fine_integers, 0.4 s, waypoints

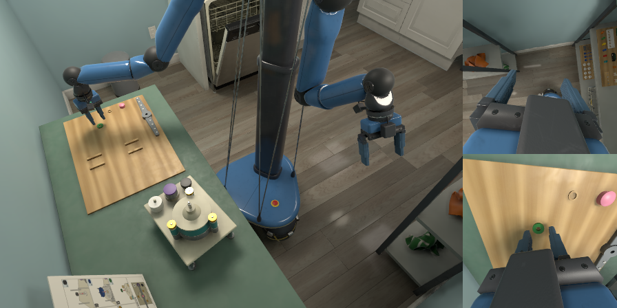R 434 -605 51, 0 0 -100, -96 28 0, 37. L 254 497 237, 24 40 -88, 66 -73 -15, 94. Base. Camera 936 401 930, -53 -34 -78, -50 87 -4
43366,-60474,5091,18825,-25127,-51,3700,25427,49682,23725,-26194,-9559,-5428,9400,0,0,0

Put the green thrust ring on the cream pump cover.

43906,-60391,1984,18943,-25068,49,3700,25436,49692,23715,-26194,-9559,-5426,9400,11,-12,-2
